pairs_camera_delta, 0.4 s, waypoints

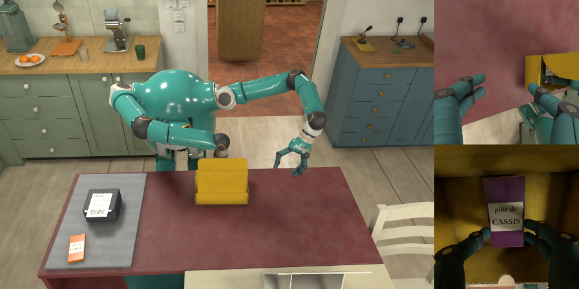R 17 169 1476, 1 76 65, -100 2 -1, 49, tips 0 -33 145, 12 33 146, -12 33 146. L 276 97 1377, -40 79 46, -92 -34 -21, 68, tips 0 43 145, 12 -42 147, -12 -41 147. Base. Camera 1113, 0 -76 -64

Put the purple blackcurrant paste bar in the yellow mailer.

R: position x=+0 y=+0 z=+0 rotation rx=-0.1 ry=+0.0 rz=+0.0 grip=+5 thumb thumb_x=+0 thumb_y=-4 thumb_z=+0 index index_x=+0 index_y=+3 index_z=+0 middle middle_x=+0 middle_y=+3 middle_z=+0 | L: position x=+0 y=+0 z=+0 grip=-1 thumb thumb_x=+0 thumb_y=+0 thumb_z=+0 index index_x=+0 index_y=+0 index_z=+0 middle middle_x=+0 middle_y=+0 middle_z=+0 | base forward=+0 left=+0 turn_left=+0.0
